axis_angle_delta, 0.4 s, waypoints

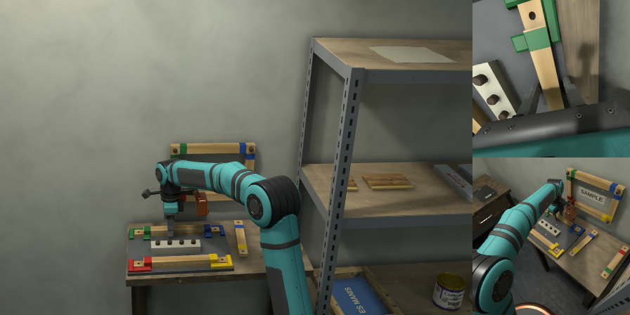R 604 523 831, 0 0 -100, 95 30 0, 46. Base. Camera -1076 93 1882, 91 11 -40, 15 -99 5

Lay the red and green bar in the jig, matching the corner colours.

position: -0.6 -5.1 4.1; rotation: -0.04 0.10 0.99 7.9
base: 0.0 0.0 0.0
